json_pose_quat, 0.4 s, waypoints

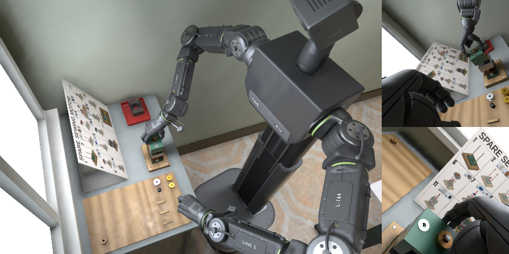R 392 -279 154, 0 0 -100, 98 -18 0, 51, tips 13 9 105, 20 72 105, 5 72 105, -9 35 47, -18 35 42. L 443 62 256, 7 -28 -96, -24 92 -29, 19, tips 13 -23 105, 20 -55 106, 6 -55 105, -8 -34 55, -18 -33 50. Base. Camera 661 303 1220, -34 -44 -83, -85 52 8
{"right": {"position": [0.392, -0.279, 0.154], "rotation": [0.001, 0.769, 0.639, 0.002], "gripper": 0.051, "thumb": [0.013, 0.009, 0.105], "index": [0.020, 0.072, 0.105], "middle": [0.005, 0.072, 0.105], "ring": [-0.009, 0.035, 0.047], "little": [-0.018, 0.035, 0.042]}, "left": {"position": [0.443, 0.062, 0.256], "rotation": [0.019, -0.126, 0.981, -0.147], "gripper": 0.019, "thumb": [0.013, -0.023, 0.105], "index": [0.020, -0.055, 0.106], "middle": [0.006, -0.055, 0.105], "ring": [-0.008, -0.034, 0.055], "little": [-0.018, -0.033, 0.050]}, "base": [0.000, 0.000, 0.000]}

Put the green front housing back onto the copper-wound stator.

{"right": {"position": [0.392, -0.280, 0.150], "gripper": 0.036, "thumb": [0.014, 0.031, 0.101], "index": [0.019, 0.061, 0.105], "middle": [0.005, 0.060, 0.103], "ring": [-0.008, 0.035, 0.048], "little": [-0.018, 0.034, 0.043]}, "left": {"position": [0.443, 0.063, 0.256], "rotation": [0.017, -0.132, 0.980, -0.149], "gripper": 0.020, "little": [-0.018, -0.032, 0.050]}}
